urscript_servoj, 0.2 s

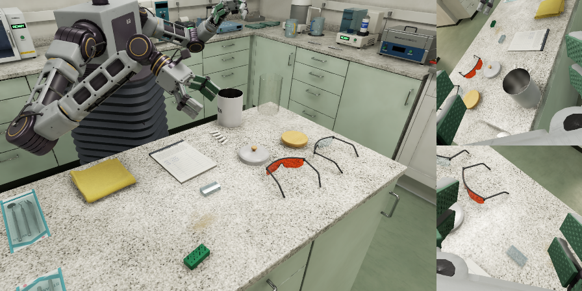R joints -8 58 27 135 -139 78 38, 542 -459 261, 81 -18 -55, -24 -97 -4, 104. L joints 53 38 -19 103 -64 89 -49, 521 115 394, -9 -91 -40, -97 18 -18, 112. Torso joints 328. Camera 696 -1199 608, -14 83 -54, 99 16 0
servoj([-0.1411, 1.0116, 0.4714, 2.3531, -2.4264, 1.3626, 0.6692]) # right
rq_move(18) # right
servoj([0.9332, 0.6625, -0.3347, 1.7939, -1.1163, 1.5576, -0.8519]) # left
rq_move(0) # left
set_torso([0.328])

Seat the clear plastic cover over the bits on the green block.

servoj([-0.1630, 1.0156, 0.3417, 2.3424, -2.6583, 1.3753, 0.8539]) # right
